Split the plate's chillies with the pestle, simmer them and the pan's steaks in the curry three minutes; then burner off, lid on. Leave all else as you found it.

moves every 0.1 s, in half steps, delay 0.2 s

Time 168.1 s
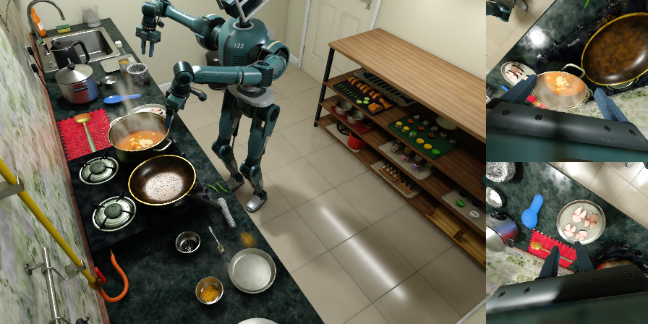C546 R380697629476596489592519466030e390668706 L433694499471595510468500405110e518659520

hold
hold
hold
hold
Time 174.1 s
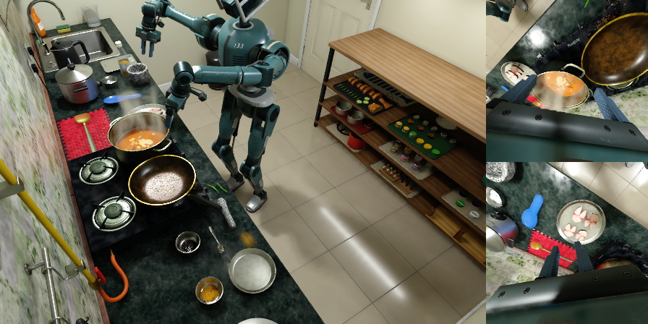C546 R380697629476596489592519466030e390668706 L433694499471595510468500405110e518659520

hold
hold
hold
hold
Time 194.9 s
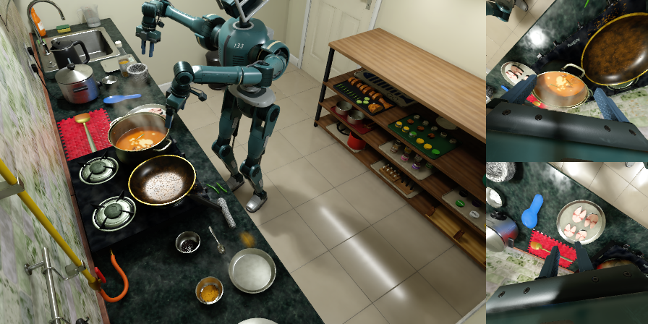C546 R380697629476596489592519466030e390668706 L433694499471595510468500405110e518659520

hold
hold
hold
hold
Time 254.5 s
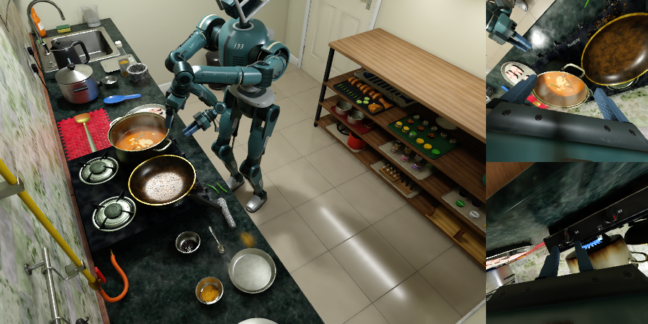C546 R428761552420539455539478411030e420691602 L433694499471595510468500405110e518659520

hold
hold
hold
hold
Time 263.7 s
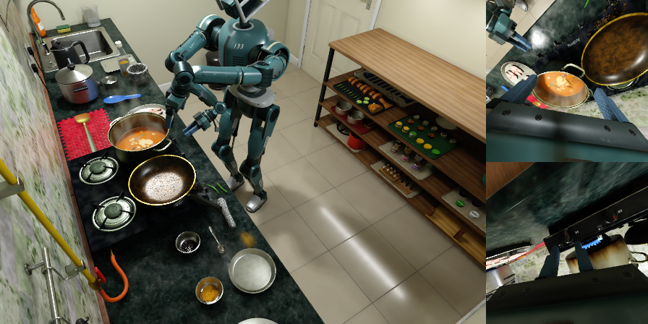C546 R428761552420539455539478411030e420691602 L433694499471595510468500405110e518659520

hold
hold
hold
hold
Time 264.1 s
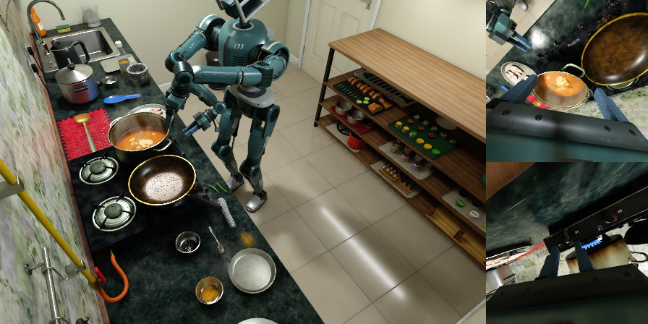C546 R428761552420539455539478411030e420691602 L433694499471595510468500405110e518659520

hold
hold
hold
hold
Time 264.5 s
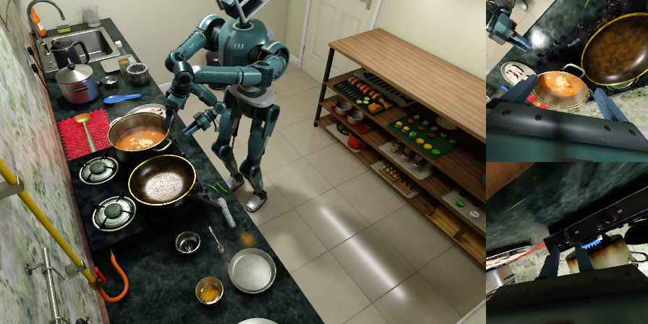C546 R428761552420539455539478411030e420691602 L433694499471595510468500405110e518659520

hold
hold
hold
hold
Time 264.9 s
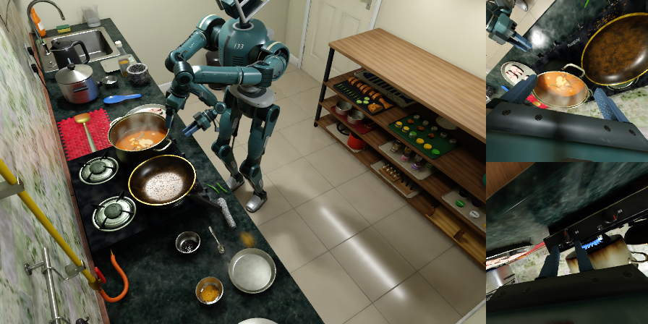C546 R428761552420539455539478411030e420691602 L433694499471595510468500405110e518659520

hold
hold
hold
hold
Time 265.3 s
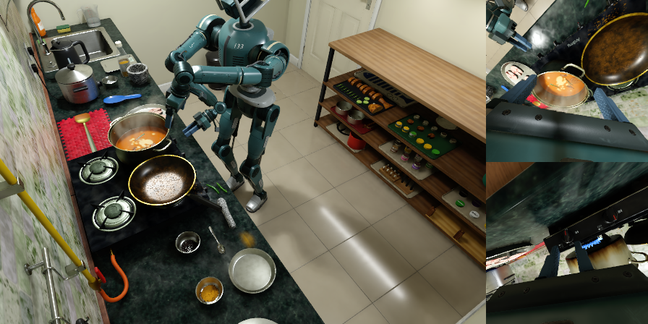C546 R428761552420539455539478411030e420691602 L433694499471595510468500405110e518659520

hold
hold
hold
hold
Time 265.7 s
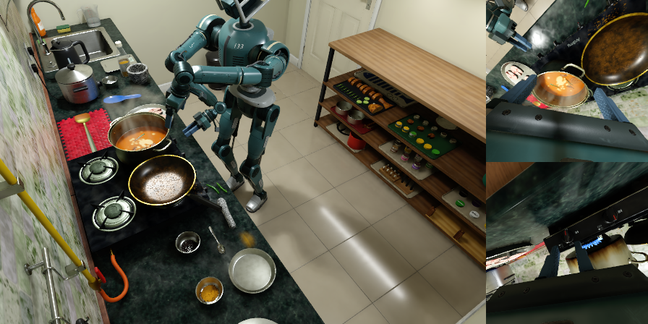C546 R428761552420539455539478411030e420691602 L433694499471595510468500405110e518659520

hold
hold
hold
hold
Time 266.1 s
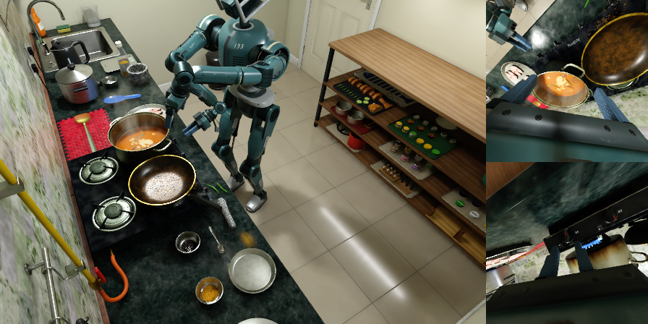C546 R428761552420539455539478411030e420691602 L433694499471595510468500405110e518659520

hold
hold
hold
hold
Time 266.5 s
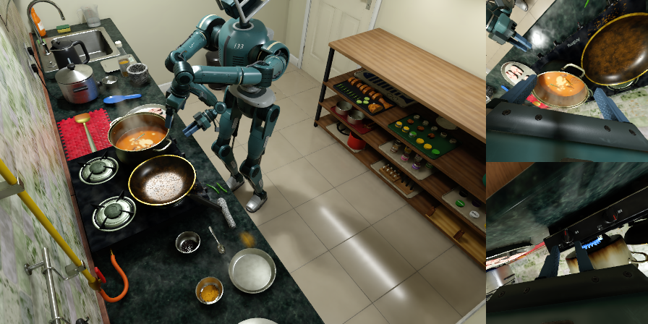C546 R428761552420539455539478411030e420691602 L433694499471595510468500405110e518659520

hold
hold
hold
hold
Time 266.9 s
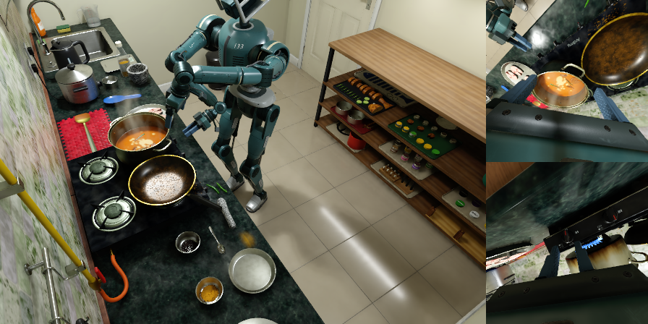C546 R428761552420539455539478411030e420691602 L433694499471595510468500405110e518659520

hold
hold
hold
hold
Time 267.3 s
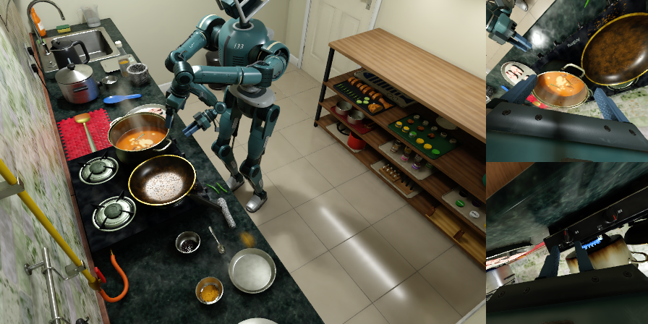C546 R428761552420539455539478411030e420691602 L433694499471595510468500405110e518659520

hold
hold
hold
hold
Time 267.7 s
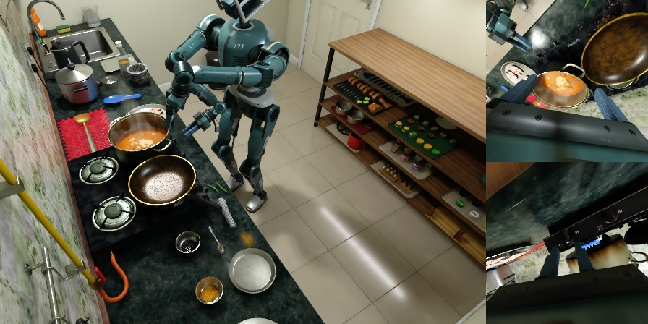C546 R428761552420539455539478411030e420691602 L433694499471595510468500405110e518659520

hold
hold
hold
hold
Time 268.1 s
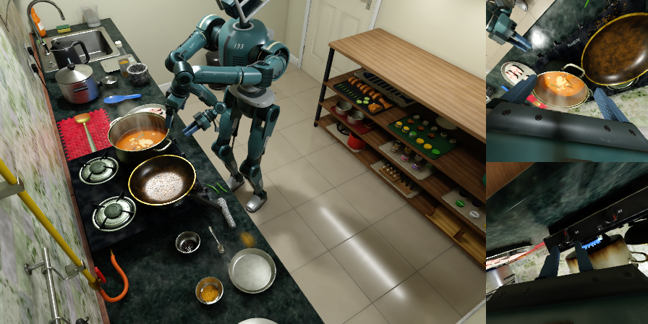C546 R428761552420539455539478411030e420691602 L433694499471595510468500405110e518659520

hold
hold
hold
hold
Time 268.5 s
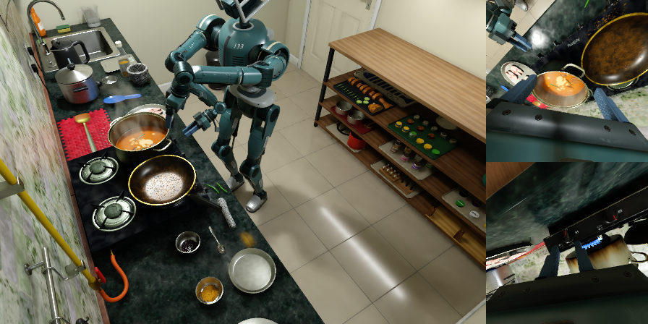C546 R428761552420539455539478411030e420691602 L433694499471595510468500405110e518659520

hold
hold
hold
hold
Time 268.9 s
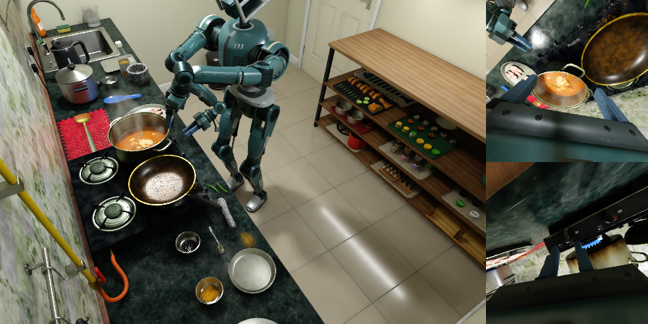C546 R428761552420539455539478411030e420691602 L433694499471595510468500405110e518659520

hold
hold
hold
hold
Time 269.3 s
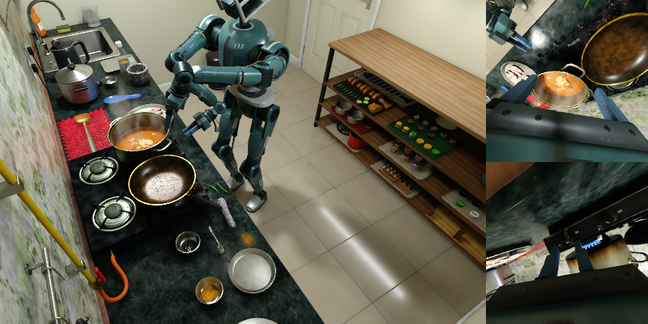C546 R428761552420539455539478411030e420691602 L433694499471595510468500405110e518659520

hold
hold
hold
hold
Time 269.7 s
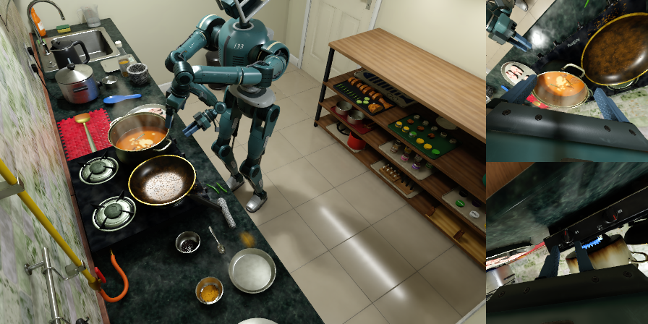C546 R428761552420539455539478411030e420691602 L433694499471595510468500405110e518659520

hold
hold
hold
hold
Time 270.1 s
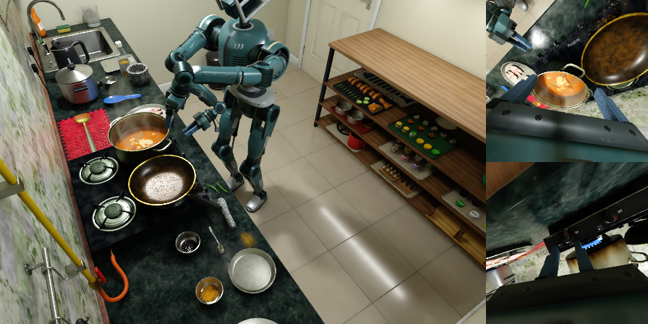C546 R428761552420539455539478411030e420691602 L433694499471595510468500405110e518659520

hold
hold
hold
hold
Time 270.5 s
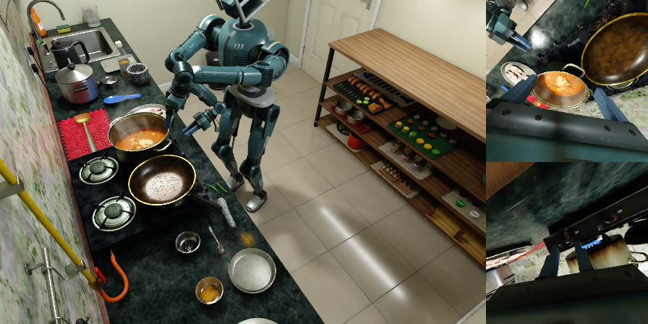C546 R428761552420539455539478411030e420691602 L433694499471595510468500405110e518659520

hold
hold
hold
hold
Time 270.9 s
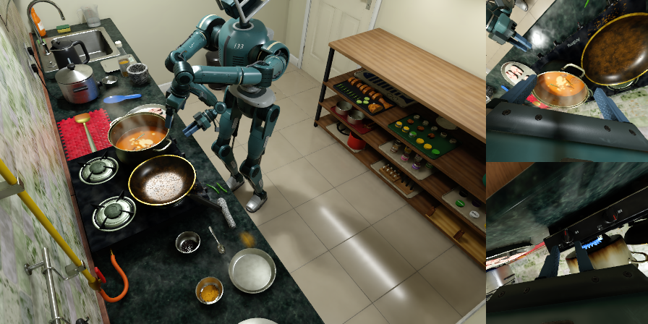C546 R428761552420539455539478411030e420691602 L433694499471595510468500405110e518659520

hold
hold
hold
hold
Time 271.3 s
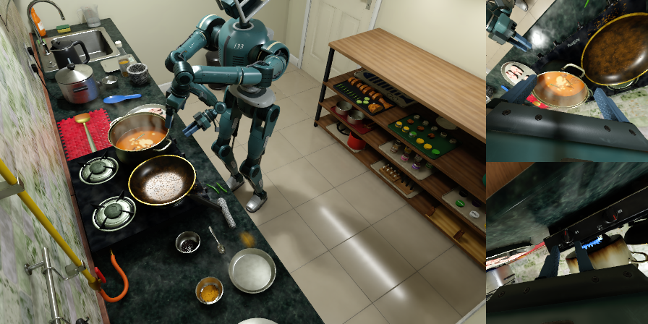C546 R428761552420539455539478411030e420691602 L433694499471595510468500405110e518659520

hold
hold
hold
hold
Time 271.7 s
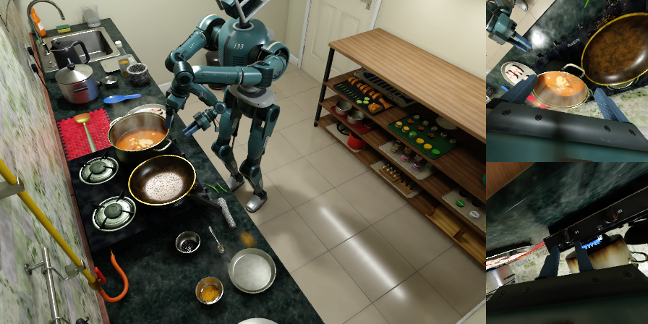C546 R428761552420539455539478411030e420691602 L433694499471595510468500405110e518659520

hold
hold
hold
hold
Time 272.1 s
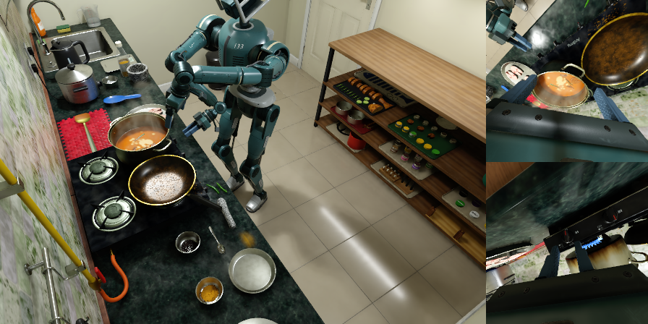C546 R428761552420539455539478411030e420691602 L433694499471595510468500405110e518659520

hold
hold
hold
hold
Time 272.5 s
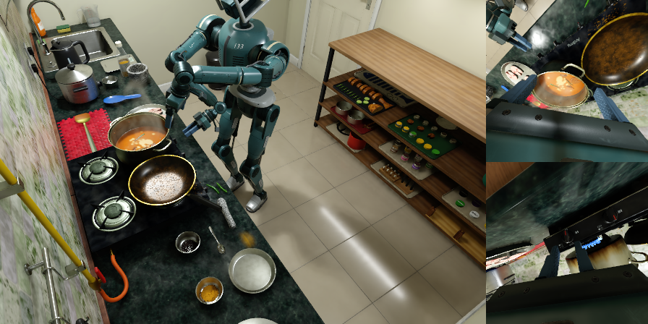C546 R428761552420539455539478411030e420691602 L433694499471595510468500405110e518659520

hold
hold
hold
hold
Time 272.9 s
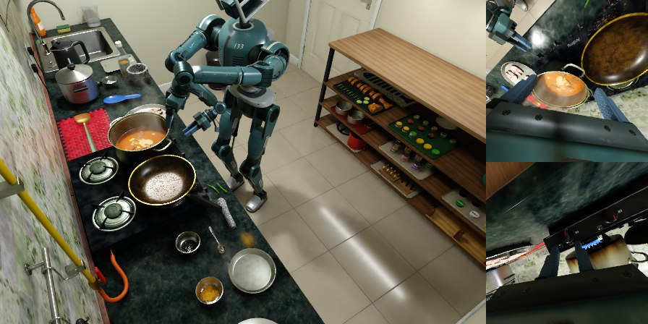C546 R428761552420539455539478411030e420691602 L433694499471595510468500405110e518659520

hold
hold
hold
hold
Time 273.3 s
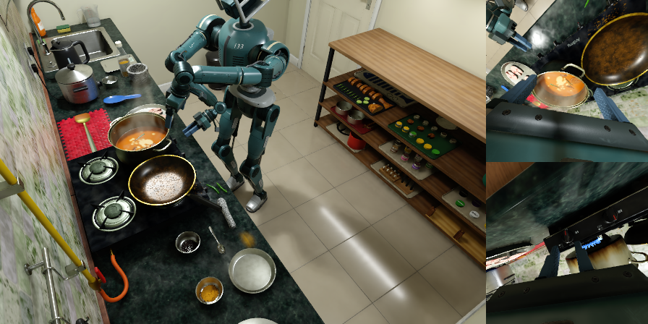C546 R428761552420539455539478411030e420691602 L433694499471595510468500405110e518659520

hold
hold
hold
hold
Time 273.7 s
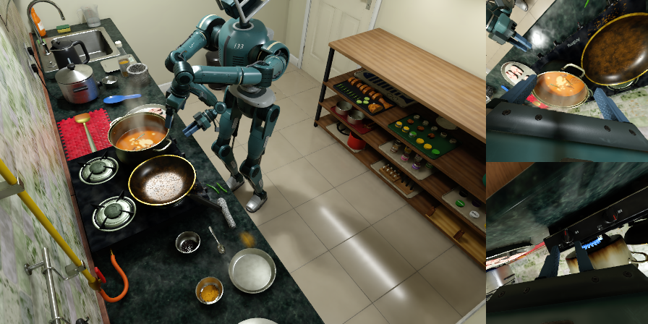C546 R428761552420539455539478411030e420691602 L433694499471595510468500405110e518659520

hold
hold
hold
hold
